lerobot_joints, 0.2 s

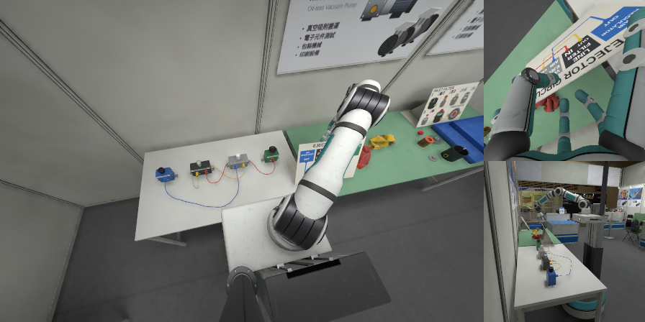R joints 46 59 61 -10 71 -37, 480 -491 297, -26 2 -97, 96 -7 -26, 40, tips 0 -28 147, 113 -36 129, 16 22 147, -16 23 147, -113 -37 129. Torso joints 946. Base. Camera 9 169 1026, 50 -11 -86, -21 -98 0
{"j1.pos": 45.7, "j2.pos": 59.0, "j3.pos": 61.3, "j4.pos": -10.3, "j5.pos": 71.3, "j6.pos": -37.3, "grip.pos": 25, "thumb_x.pos": 0.0, "thumb_y.pos": -28.0, "thumb_z.pos": 146.5, "index_x.pos": 112.7, "index_y.pos": -36.4, "index_z.pos": 129.1, "middle_x.pos": 16.4, "middle_y.pos": 22.5, "middle_z.pos": 146.8, "ring_x.pos": -16.3, "ring_y.pos": 22.5, "ring_z.pos": 146.5, "little_x.pos": -113.1, "little_y.pos": -36.8, "little_z.pos": 128.8, "t1.pos": 945.8, "forward.pos": 0.0, "left.pos": 0.0, "turn_left.pos": 0.0}

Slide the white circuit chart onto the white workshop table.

{"j1.pos": 45.9, "j2.pos": 59.4, "j3.pos": 61.8, "j4.pos": -10.4, "j5.pos": 70.4, "j6.pos": -37.2, "grip.pos": 25, "thumb_x.pos": 0.0, "thumb_y.pos": -27.4, "thumb_z.pos": 146.5, "index_x.pos": 113.1, "index_y.pos": -36.4, "index_z.pos": 128.8, "middle_x.pos": 15.8, "middle_y.pos": 22.1, "middle_z.pos": 146.9, "ring_x.pos": -16.2, "ring_y.pos": 22.0, "ring_z.pos": 146.5, "little_x.pos": -113.0, "little_y.pos": -36.9, "little_z.pos": 128.9, "t1.pos": 945.8, "forward.pos": 0.1, "left.pos": 0.1, "turn_left.pos": 0.0}
